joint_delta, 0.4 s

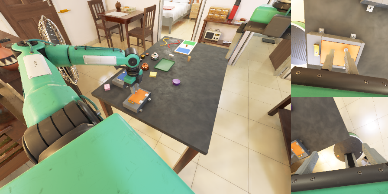R joints 123 7 -93 79 -58 96 -107, 531 71 381, 0 0 -100, 0 -100 0, 110. L joints 8 92 -15 123 88 -82 138, 413 472 74, 0 0 -100, 96 26 0, 26. Torso joints 562. Camera 110 61 553, 47 50 -73, 73 -69 0

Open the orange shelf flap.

R500501500502500500501500 L493394548470428413489500
